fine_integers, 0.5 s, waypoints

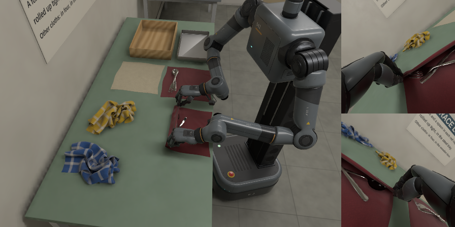R 484 -29 45, 41 -14 -90, 84 -31 44, 0, tips 17 38 124, 24 50 125, 6 46 124, -14 43 56. L 573 212 47, 41 -14 -90, -85 31 -44, 0, tips 16 -39 124, 24 -51 125, 6 -47 124, -14 -42 57. Base. Camera 729 864 963, -15 -66 -73, -98 21 1
48410,-2896,4468,22590,15763,3758,0,1718,3813,12391,2374,5021,12486,560,4588,12413,-1355,4269,5619,57307,21182,4715,-16256,23162,-5253,0,1641,-3948,12392,2385,-5147,12523,560,-4685,12355,-1352,-4241,5660,0,0,0

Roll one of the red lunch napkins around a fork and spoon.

47281,-2510,4133,22261,15551,4004,0,2104,6804,10990,2284,3435,11816,560,3459,11701,-1336,4200,5677,56272,21640,4282,-16030,22925,-5779,0,2036,-6954,11004,2287,-3373,11733,560,-3528,11648,-1328,-4161,5706,0,-1,3
